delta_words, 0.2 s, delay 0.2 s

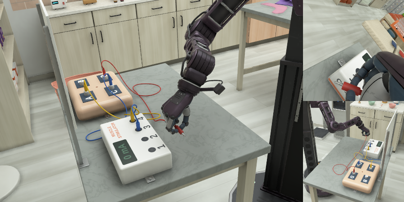R 32 487 678, -4 100 2, -79 -2 -61, 2, tips 15 27 90, 15 46 92, 5 38 53, -8 35 47, -18 35 43. Base. Camera 582, -4 49 87, 100 9 0

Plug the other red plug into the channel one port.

R left 20 up 13 near 8 tipaway 10 ccw 10 tipleft 11 close 2t501507497i501493496m500500500r500500500l501499501 B500500500
